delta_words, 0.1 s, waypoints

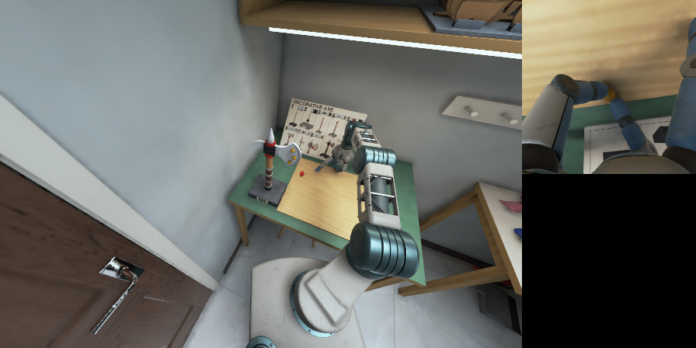R 426 735 661, 0 100 0, -17 0 99, 10, tips 0 -15 157, 112 0 147, 0 14 157, -112 0 147. Base. Camera 769, 0 77 64, 100 0 0

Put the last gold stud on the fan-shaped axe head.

R left 18 up 18 near 6 ccw 6 close 10t500502500i500500500m500496498r500500500 B500500500
